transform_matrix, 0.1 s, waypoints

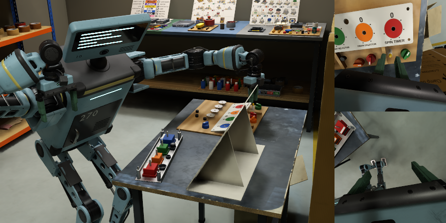R 342 -323 278, 0 0 -100, 0 -100 0, 110. L 512 639 77, 0 1 -100, 4 100 1, 25. Base. Camera 1480 -999 776, -64 67 -37, 74 67 -4
right matrix: 1.000 0.000 0.000 0.342 0.000 -1.000 0.000 -0.323 0.000 0.000 -1.000 0.278; gripper: 0.110
left matrix: -0.999 0.041 -0.002 0.512 0.041 0.999 0.006 0.639 0.002 0.006 -1.000 0.077; gripper: 0.025
base: 0.000 0.000 0.000

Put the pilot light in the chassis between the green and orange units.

left matrix: -0.999 0.041 -0.002 0.513 0.041 0.999 0.007 0.639 0.002 0.007 -1.000 0.042
